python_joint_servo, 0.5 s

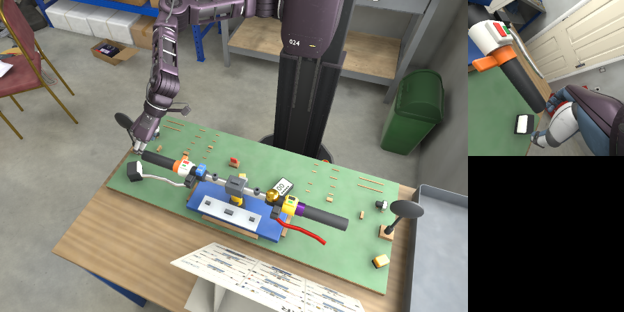R joints 102 47 -116 79 60 -56 41, 631 -336 1016, -1 -35 -94, 100 -3 0, 47, tips 12 11 104, 13 72 105, 4 68 105, -8 34 55, -18 33 50. Torso joints 705. Base. Camera 1041 166 1725, -53 -27 -80, -40 92 -5
arm.servo_j([1.777, 0.821, -2.019, 1.372, 1.052, -0.973, 0.713])
arm.gripper.move(0.047)
arm.move_thumb(0.012, 0.011, 0.104)
arm.move_index(0.013, 0.072, 0.105)
arm.move_middle(0.004, 0.068, 0.105)
arm.move_ring(-0.008, 0.034, 0.055)
arm.move_little(-0.018, 0.033, 0.050)
torso.move(0.705)
base.move(0.000, 0.000, 0.000)

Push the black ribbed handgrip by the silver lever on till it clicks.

arm.servo_j([1.778, 0.805, -2.014, 1.390, 1.060, -0.971, 0.709])
arm.gripper.move(0.032)
arm.move_thumb(0.012, 0.011, 0.105)
arm.move_index(0.023, 0.062, 0.105)
arm.move_middle(0.005, 0.067, 0.105)
base.move(0.000, 0.000, 0.001)
